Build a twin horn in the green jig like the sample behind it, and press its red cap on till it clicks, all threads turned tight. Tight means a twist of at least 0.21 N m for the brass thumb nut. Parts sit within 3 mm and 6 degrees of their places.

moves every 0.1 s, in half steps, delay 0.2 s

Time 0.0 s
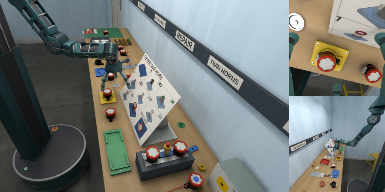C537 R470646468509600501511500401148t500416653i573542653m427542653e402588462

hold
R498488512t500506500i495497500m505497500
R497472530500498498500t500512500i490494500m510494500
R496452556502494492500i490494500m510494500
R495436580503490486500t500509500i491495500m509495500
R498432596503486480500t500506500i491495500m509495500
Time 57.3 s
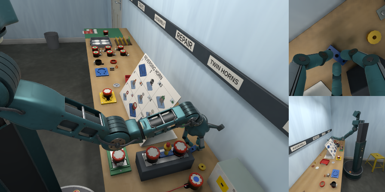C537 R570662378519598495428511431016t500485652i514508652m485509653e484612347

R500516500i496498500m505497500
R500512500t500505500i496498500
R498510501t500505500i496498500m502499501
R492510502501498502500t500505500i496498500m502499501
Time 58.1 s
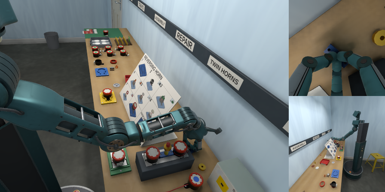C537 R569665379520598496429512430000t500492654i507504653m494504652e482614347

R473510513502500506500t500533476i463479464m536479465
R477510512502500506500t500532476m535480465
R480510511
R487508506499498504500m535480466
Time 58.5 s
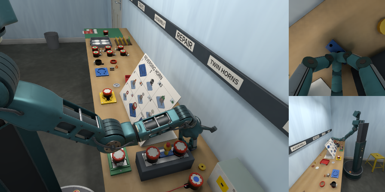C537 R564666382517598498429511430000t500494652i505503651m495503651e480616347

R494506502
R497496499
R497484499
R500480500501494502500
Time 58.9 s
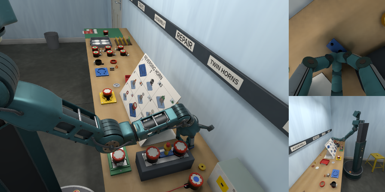C537 R562666383516599498430509429000t500494652i505503652m495503651e479616348

R499486503500486506500t500529478i467481468m532481469
R499492503499478511500t500523484i473484477m526485478
R499492503499472515500t500517488i480488484m519489485
R499492504499472515500t500510493i488493491m511493492
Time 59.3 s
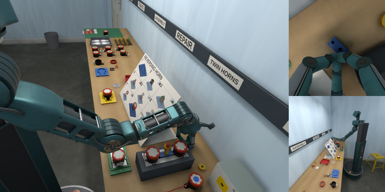C537 R561663383512599499435507425000t500494652i505503652m495503651e482614347

R499492504500474513500t500504497i496498497m503498498
R498494501501480510500t500502498i498499498m501500499
R500494500502488506500
R500496500501494504500
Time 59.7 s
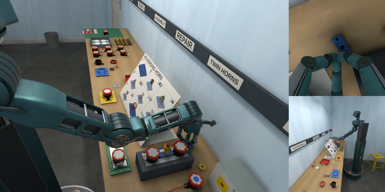C537 R561661384502600499451501413000t500492652i507504652m494504651e489607348

hold
R500500500500500500500i497498499
Rt500501500i500500501m499500501
Rt500500501m499501502
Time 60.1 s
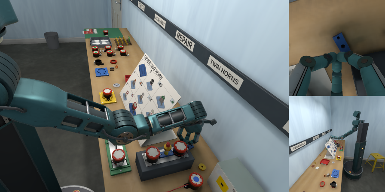C537 R561660384500600500454500411000t500492652i507504652m493504651e490605348

R498500501t500492502i509505504m490506505
Rt500468508i525514508m477513507
Rt500439505i549528506m451528505
Rt500439500i556532497m449529500
Rt500455494i544526493m460523497
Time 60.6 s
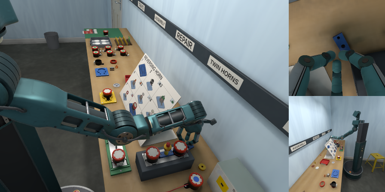C537 R561660384500600500454500411033t500474658i521512658m479512657e490606348

Rt500477493i526515492m474515493
Rt500488495m486508494
Ri504502498
Rt500497499m497502498
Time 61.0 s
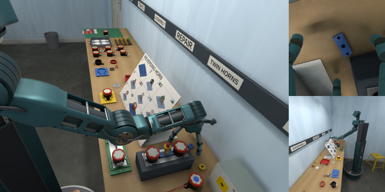C537 R561660384500600500454500411142t500419655i570540655m434538657e490606348

Rt500499500m499500499
Rt500508501i497498500m503498500
R500502500t500514500i492496500m508496500
R502504499i490494500m510494500
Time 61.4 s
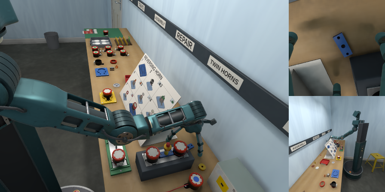C537 R561660384500600500454500411148t500413652i574542653m427542653e490606348

R502504499t500509499i491495499m509495499
R501502497t500506500i491495500m509495500
R503502497t500506500i491495500m509495500
R503504497500502500500t500505500i490494500m510494500
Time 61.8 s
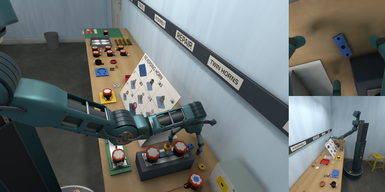C537 R561661384500600500454500411124t500430652i561535653m439535653e490605347

R504504499t500506500i490495500m510494500
R504502499t500507500i490495500m510494500
R503502497t500507500i490494500m510494500
R503504497t500508500i490494500m510494500
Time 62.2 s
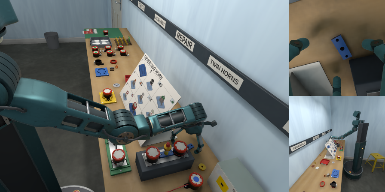C537 R562662383500600500453500411102t500437653i550529653m451529653e490605347

R503504497500502500500t500508500i490494498m510494497
R505502496t500509500i490494493m510494492
R503502497t500508500i490494488m510494488
R503502497t500510499i489494486m510494487
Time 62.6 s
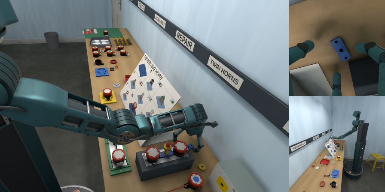C537 R562663382500600500453500412076t500447653i538522651m463521650e491604347

R501504497t500512493i496498494m504498494
R501504497t500512489i497498494m503498495
R502504499500502500500t500511486i498499497
R502502499t500509494i497498497m503498497
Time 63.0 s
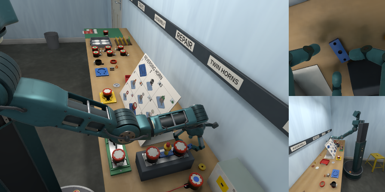C537 R563663382500600500453500412055t500459649i529517639m472516639e491603347

R500502500t500506501i492495495m508495495
R500504500t500498503i499500500m501500500
R500504500t500500496i501501501
R500502500t500503495i497498499m503499499
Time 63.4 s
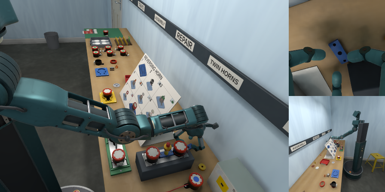C537 R563664382500600500452500412040t500469642i523513634m477513634e492603347

R500502500t500501496i502501501m498501501
R500504500t500501498
R500504500
R500504500
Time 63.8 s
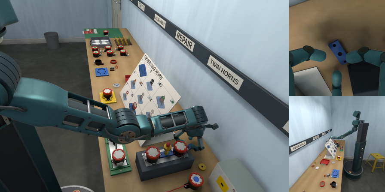C537 R563665382500600500452500412042t500469637i525514636m475514636e492603347

hold
R500504500
R500510500
R499516498
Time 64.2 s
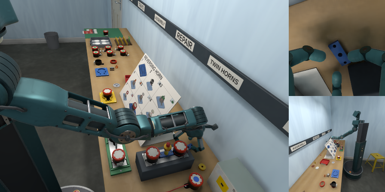C537 R563666382500600500452500412044t500470636i526515636m474515636e492603347

R499518498
R500520500
R502520499
R500516500
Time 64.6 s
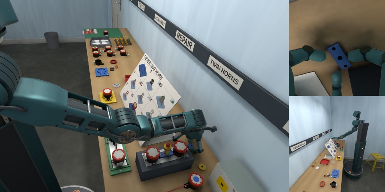C537 R563670382500600500452500412044t500470636i526515636m474515636e492602347

R500508500
R500504500
hold
Rm499501500
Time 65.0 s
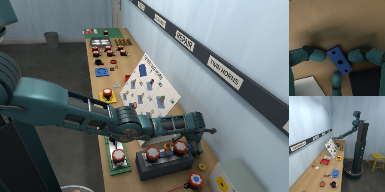C537 R563672382500600500452500412044t500470636i526515636m474515636e493601347

Rt500503500i498499500m502499500
Rt500506500i496498500m504498500
hold
R498504501i496498500m504498500
Rt500503501i496498501m504498501
Ri496498501
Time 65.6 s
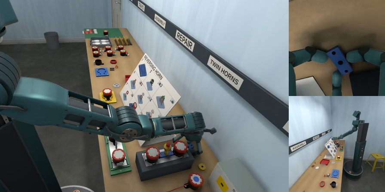C537 R563672382500600500452500412036t500475636i523513636m477513636e493601347

Rt500502500i500500501m504498500
Rt500497500m504497500
Rm505497500
Rt500501499i498499499m501499499
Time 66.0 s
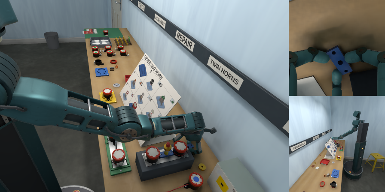C537 R563672382501600500452500412031t500477637i521512637m479512637e493601347

Rt500505498i494497497m503498497
Rt500507497i491495496m506497496
Rt500506497i491495495m507496495
Rm506496496
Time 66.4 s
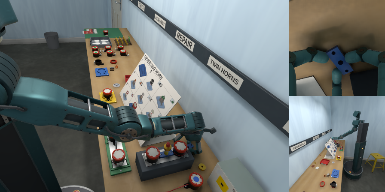C537 R563672382500600500452500412029t500477636i521512636m482511636e493601347

R497500499
R499484498
R500466500
R500454500
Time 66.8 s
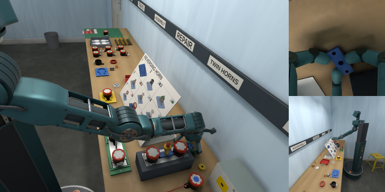C537 R563672382500600500452500412027t500479635i521512635m483510635e492602347

R499454498
R499454496
R497456497500500500500
R497458497502498499500
